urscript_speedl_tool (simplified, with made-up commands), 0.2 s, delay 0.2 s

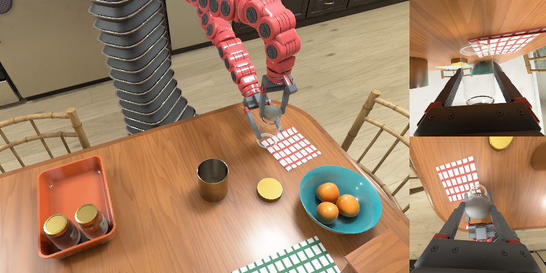R 191 675 726, 0 100 0, -98 0 -18, 59. L 192 767 723, 34 48 -81, 92 0 38, 71. Camera 1588, -3 73 68, 100 4 0

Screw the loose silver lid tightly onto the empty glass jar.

right: speedl(in_tool([0.000, 0.000, 0.000, 0.00, 0.00, 0.00]), a=5)
right: rq_move(97)
left: speedl(in_tool([0.000, 0.000, 0.000, 0.00, 0.00, 0.00]), a=5)
left: rq_move(60)
